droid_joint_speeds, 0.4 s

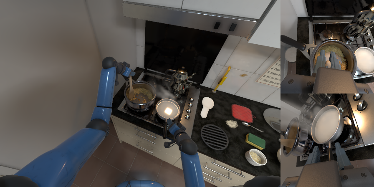R joints -1 -25 125 6 -45 37, 463 -197 201, 82 8 -57, -32 -76 -56, 42. L joints -6 39 83 23 -83 -28, 740 56 366, 54 -44 -72, -64 -77 0, 14. Torso joints 839. Base. Head 0 50. Camera 106 0 911, 64 0 -77, 0 -100 0

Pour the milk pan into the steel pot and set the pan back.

[0.00, -0.01, 0.01, 0.00, 0.00, 0.00, 0.55, 0.00, -0.01, 0.02, 0.00, -0.01, 0.00, 1.00, 0.000, 0.000, 0.000, 0.000, 0.00, 0.00]
